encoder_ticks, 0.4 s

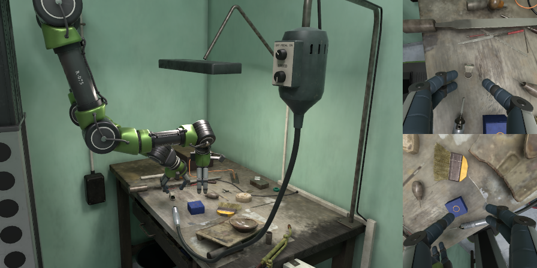R joints -3 8 83 37 -75 110, 539 -135 132, 0 0 -100, -38 -93 0, 56, tips 0 -37 146, 12 36 147, -12 36 147. L joints -42 9 66 -49 -59 -136, 478 32 65, 6 45 -89, 99 -14 0, 44, tips 0 31 145, 12 -30 147, -12 -30 147. Torso joints 762. Base. Camera 83 -1252 645, 36 90 -25, 93 -37 1
2017,2137,2995,2471,1193,3304,56,0,-37,146,12,36,147,-12,36,147,1572,2153,2795,1494,1371,499,44,0,31,145,12,-30,147,-12,-30,147,762,0,0,2048

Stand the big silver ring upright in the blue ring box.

2017,2137,2995,2471,1193,3304,56,0,-37,146,12,36,147,-12,36,147,1579,2152,2773,1485,1396,510,45,0,32,145,12,-30,147,-12,-30,147,762,0,0,2048
